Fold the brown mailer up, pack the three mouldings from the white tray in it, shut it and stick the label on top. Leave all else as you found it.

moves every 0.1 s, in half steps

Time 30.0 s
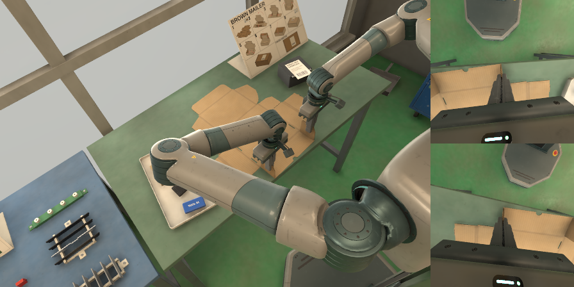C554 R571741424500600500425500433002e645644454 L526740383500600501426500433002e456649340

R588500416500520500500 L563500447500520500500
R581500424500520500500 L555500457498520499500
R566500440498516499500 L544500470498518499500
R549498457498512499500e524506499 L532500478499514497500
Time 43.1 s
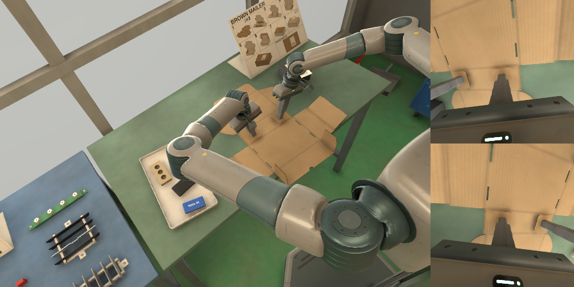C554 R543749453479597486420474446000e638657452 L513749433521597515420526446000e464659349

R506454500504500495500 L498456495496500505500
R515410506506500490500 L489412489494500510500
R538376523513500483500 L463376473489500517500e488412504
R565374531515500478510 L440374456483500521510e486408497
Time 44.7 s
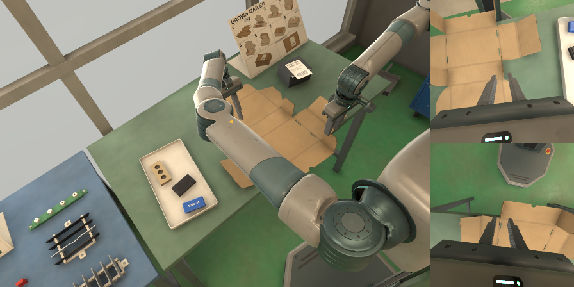C554 R586727412496600505417499444032e657639454 L497728435523592468417501444032e486649372

R510500485499500497500
R500500494
hold
hold
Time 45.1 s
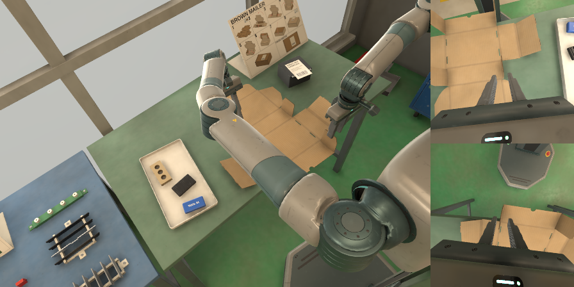C554 R587727410497600504417500444032e657639454 L496728435522592467417500444032e487650373

hold
L500498496
R500500496 L500498494
hold
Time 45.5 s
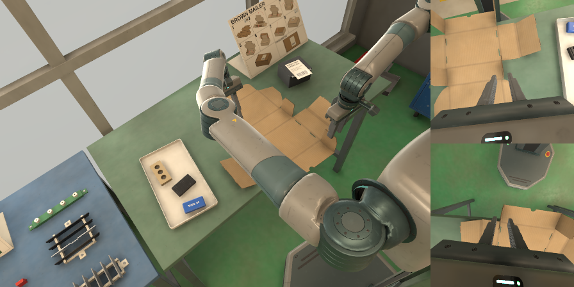C554 R588728410497600504417500444032e656639454 L496728435522592467417500444032e487649373

hold
R499498497
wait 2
R498530499e496516500 L508528486
R497562503e492536499 L513554477
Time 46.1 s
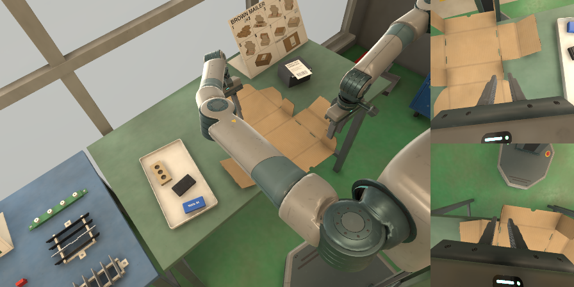C554 R587730410497600504417500444032e656639454 L497730434522592467417500444032e486650373

R497574503 L517568472
R497562501 L513554477
R498536499 L508534484
R501520498502500501468 L504516489500500500468
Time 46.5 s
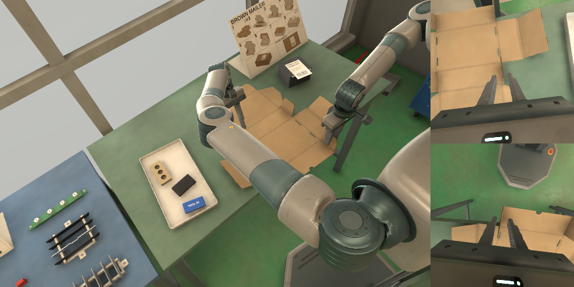C554 R587740411497600504417500444032e655647454 L499739431522592467417500444032e484655370

hold
hold
R501498498
R500498500497500497500
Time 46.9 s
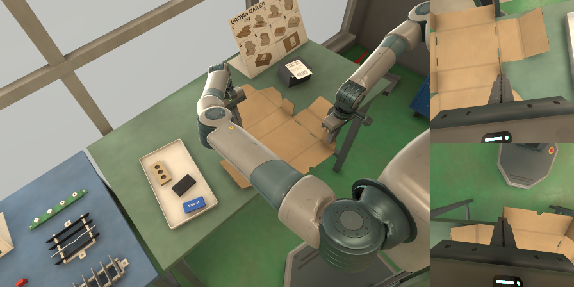C554 R587741411497600504417500444002e655647454 L499740431522592467417500444002e484656370

R496492509480500484500e497496501
R489484517458500469500e480492501
R484480526441500458500
R478482530434502455500
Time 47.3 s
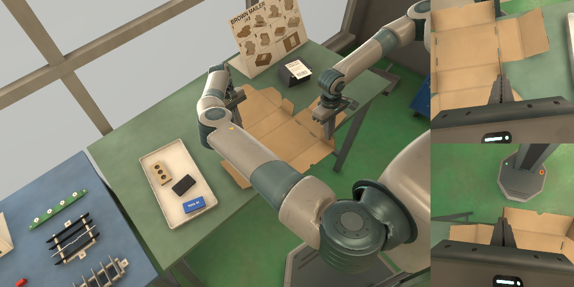C554 R585738414514597481418501443002e652646454 L499740431522592467418500443002e484656370

R475484531432502455500 L499500497
R476490529434502455500
R477496527438502459500
R477498526446502462520
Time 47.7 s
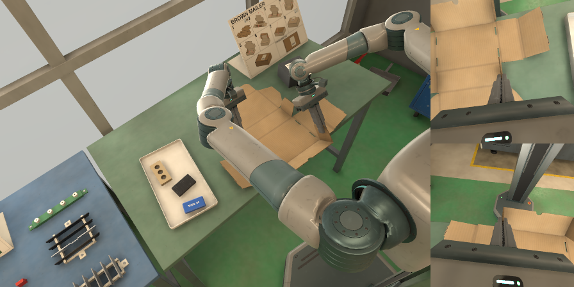C554 R581736420537575446418500443002e637653453 L499740431522592467417500444002e484656370

R483500517462502475500
R490496509485502490500
R491478512503500503500
R485460516515496510500
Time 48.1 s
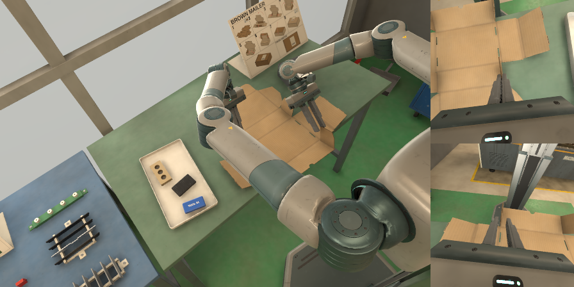C554 R579735422542567438417500444022e629658450 L499740431522592467417500444002e484656370

R471456497516470525500e485448505
R460462465517440541503
R454472435515414551500
R453480422515404555516
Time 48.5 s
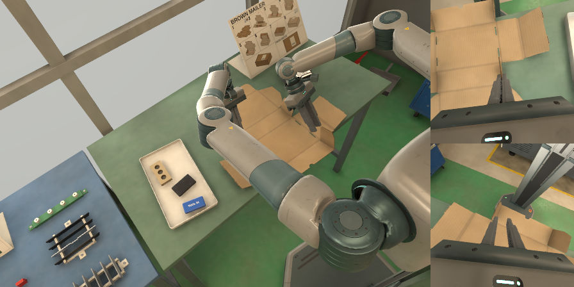C554 R572729417542582460443490419037e626650451 L499740431522592467417500444002e484656370

R462492419513402554500
R474508417513402554513e474482494
R490528419513402554500
R503544424513402554503
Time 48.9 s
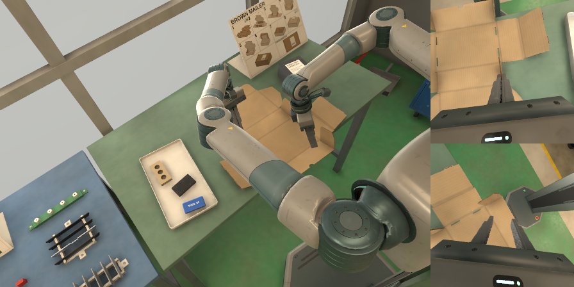C554 R568730405531594486493488401051e621646450 L499740431522592467417500444002e484656370

R510560433513402556500
R512568445512406554500
R511576461508426541500
R507578477505454526500
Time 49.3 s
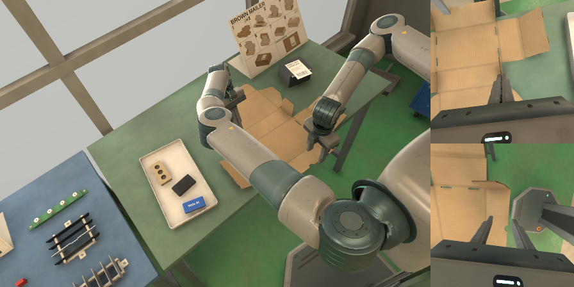C554 R570743395501600504552503414054e626653450 L499740431522592467417500444002e484656370

R502560490501478513500
hold
hold
hold
hold
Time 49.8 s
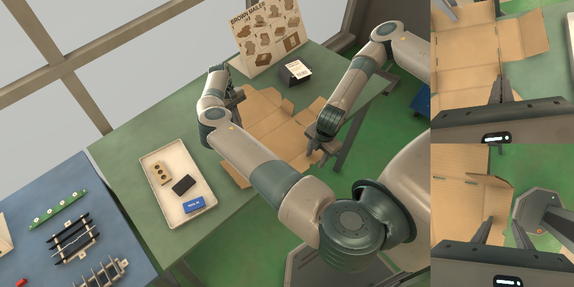C554 R570749394497600504556505418054e628659450 L499740431522592467417500444002e484656370

hold
hold
hold
R500498500
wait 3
R494504510
R488504521
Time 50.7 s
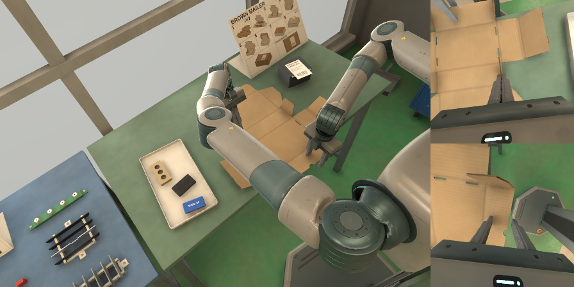C554 R569749396497600504556505418054e629659450 L499740431522592467417500444002e484656370

R483486528502500501500
R483464528504500501500
R480448529
R478448530e498454506
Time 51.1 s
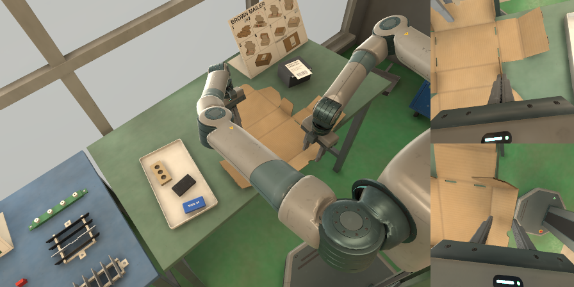C554 R567744400497600505557506418055e629655451 L498740431522592467418499443002e484656370

R475456533e500454506
R472464534498502499500e500464504
R475472533494502498500
R476482529491502495500
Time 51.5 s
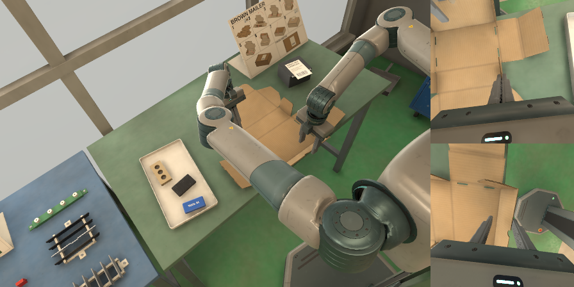C554 R563738405499600502556502417055e629648452 L498740431521592468418499443002e484655370

R484494520
R489502511
hold
R497502501502500501460
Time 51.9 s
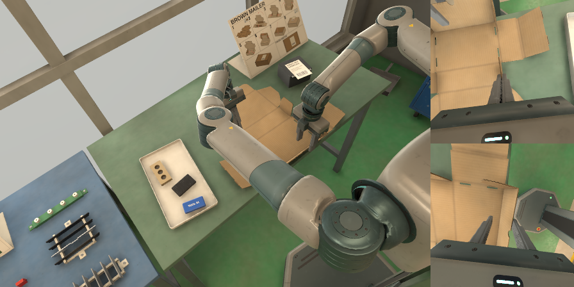C554 R562738407501600500556500417055e629647452 L498740431522592467418499443002e484655370

R500502500502500501460
R500502500502500501460
R500502500501500503478
hold
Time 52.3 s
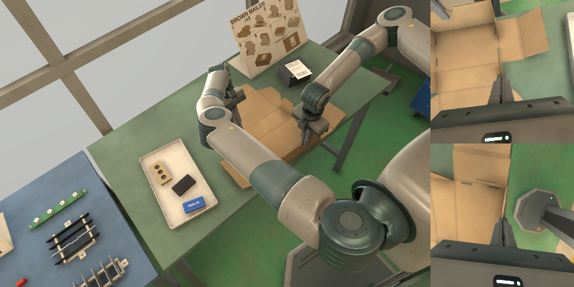C554 R561738407500600500557500418003e629647452 L499740431522592467418500443002e484656370

R501500498500502500500
R500500500 L501498496502502501500
R496500505498502499500 L503494499510502506500
R493500512498502499500 L501488503522502515500
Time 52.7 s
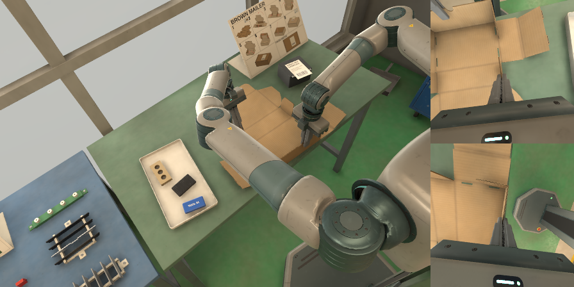C554 R561738408500600500557500418002e629647452 L499739431521593469418500443002e483655369

R484500526498504499500 L499482513538504525500
R477500538500506500500 L496476522550506532500e431444446
R468500550500508500500 L493474529559508537500
R462500560502510501500 L490476537567510543500
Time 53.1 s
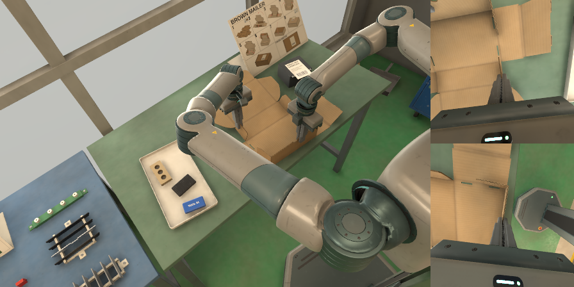C554 R557738414501600498555498416002e629647452 L498736435501600497416499446002e471646360

R457500569502512501500 L489478541573510545500e458448458
R454500570504512501500 L489484541573512543500
R454500570504512501500e476494495 L489490539570512540500
R459500563506512502500e474494494 L490496531560510534500
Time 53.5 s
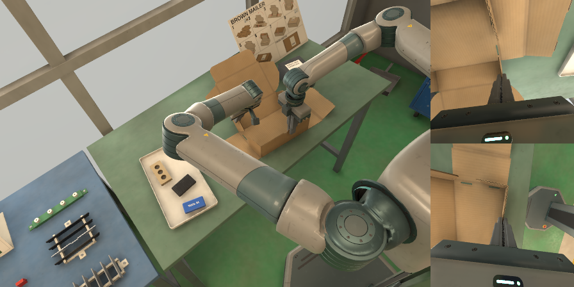C554 R550738425501600497551497414002e627647451 L495733443477589540413500450002e464640353

R466500549506510502500e482498495 L494500521546508526500
R477500532e484500496 L499504513528506515500
Re493506497
R495500509
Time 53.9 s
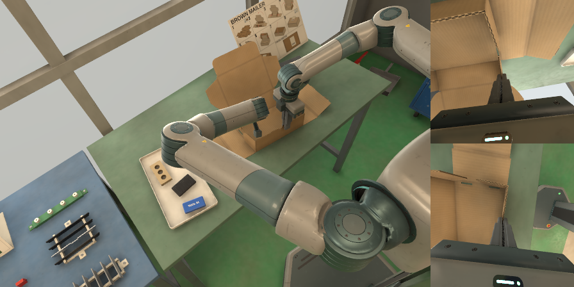C554 R546738430501600498549498413002e625646451 L494733445469577556412500452002e463645351

L506504496
hold
hold
R500498500502502501500 L510506485517500511500
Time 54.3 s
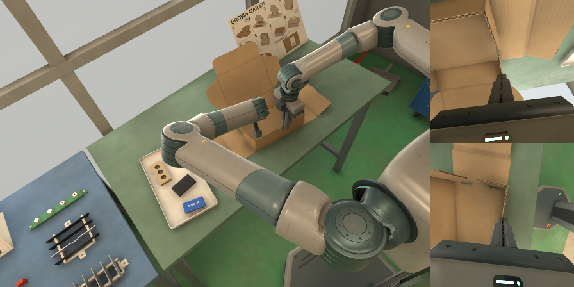C554 R546738430501600498549498413002e625647451 L494733445469577556412500452002e463645351

R501498496500498500500 L514508473536498522500
R502498494 L521510463552498531500
R503500493 L522514459556498532500e512610485
R502500494500500500500 L521518463548500527500e517598489
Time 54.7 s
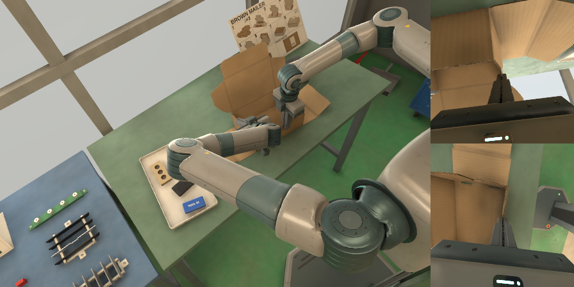C554 R546738430501600498550498413002e625647451 L497734440457550575413500450002e463659348

R503502497 L521518467537500521500e521582495
L516518476521500512500e516554498
L513516482510500506500
L509514486
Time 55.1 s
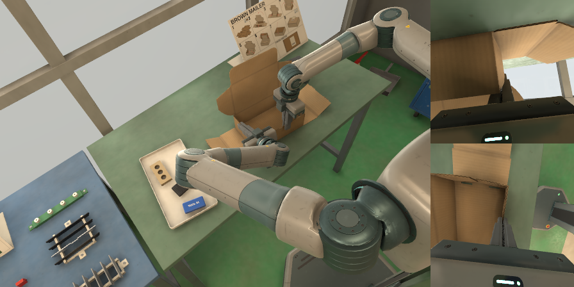C554 R547738430501600498550498413002e625647451 L499736436453534581413500450002e466670347

hold
hold
R498502499500502500522
R498500499
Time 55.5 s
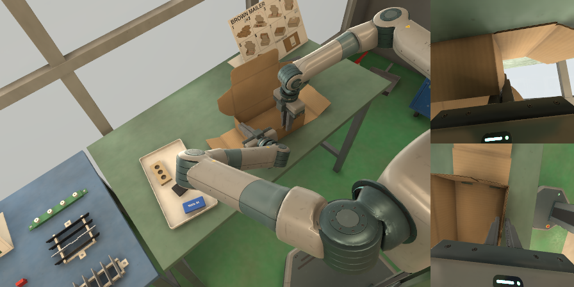C554 R546738430501600498550497413024e625647451 L500736436453534582413500450002e466671347

R501494498
R503464499
R503428499e505454504
R527420519499518508500e554452514
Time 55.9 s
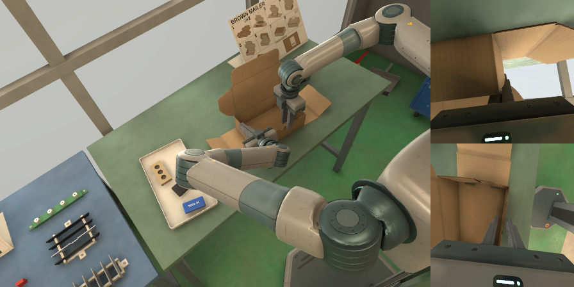C554 R547732430501600498549498413024e626645451 L500736436454534582413500450002e466671347

R564440550497546520500e624472522
R601470577492568531500e689504521
R615484591490580537494e717516508
R613492597489582539500e714526490
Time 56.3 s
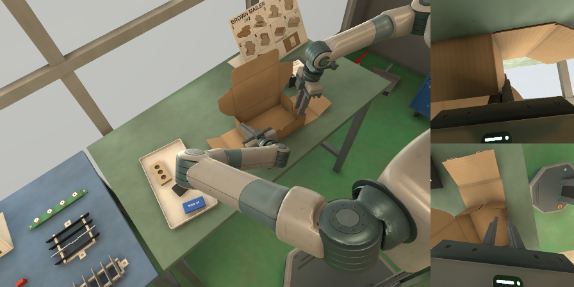C554 R560726441486599497519500402024e652642454 L500736436454534582413500451002e466671347

R607498601490582537487e701526474
R596506607490582537500e677528463
R589512613493582536496
R583520619493582536500
